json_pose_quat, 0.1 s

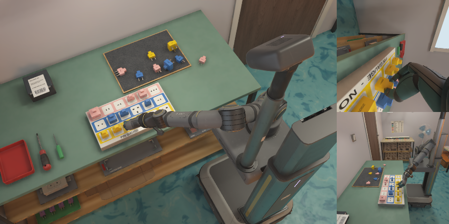R 341 520 67, 72 2 -69, 0 100 3, 4, tips 11 26 104, 13 52 105, 5 34 53. Base. Camera -447 663 1415, 48 -21 -85, -44 -90 -3
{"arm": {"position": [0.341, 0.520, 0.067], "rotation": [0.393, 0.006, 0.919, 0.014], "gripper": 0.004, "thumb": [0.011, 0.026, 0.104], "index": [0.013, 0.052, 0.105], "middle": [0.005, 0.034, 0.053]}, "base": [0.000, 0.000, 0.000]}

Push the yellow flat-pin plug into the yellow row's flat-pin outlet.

{"arm": {"position": [0.341, 0.520, 0.069], "rotation": [0.391, 0.004, 0.920, 0.008], "gripper": 0.000, "thumb": [0.015, 0.039, 0.100], "index": [0.015, 0.036, 0.100]}, "base": [0.000, 0.000, -0.001]}
